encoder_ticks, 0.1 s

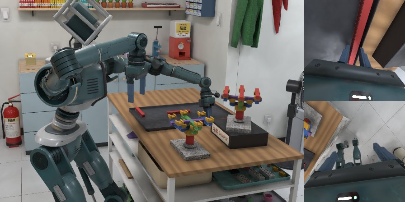R joints 128 45 -99 110 -59 98 -115, 378 -175 1143, 0 0 -100, 0 -100 0, 110. L joints 79 57 -104 38 126 -65 11, 539 538 829, 22 -26 -94, 59 -73 34, 29. Torso joints 384. Base. Camera 885 -1493 1551, -31 91 -29, 95 33 2
3505,2561,916,3297,1377,3161,734,110,2947,2692,861,2485,3480,1304,2175,29,384,0,0,2048

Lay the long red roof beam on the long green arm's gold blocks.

3505,2561,916,3297,1377,3161,734,110,2946,2692,862,2484,3480,1304,2175,14,384,0,0,2048
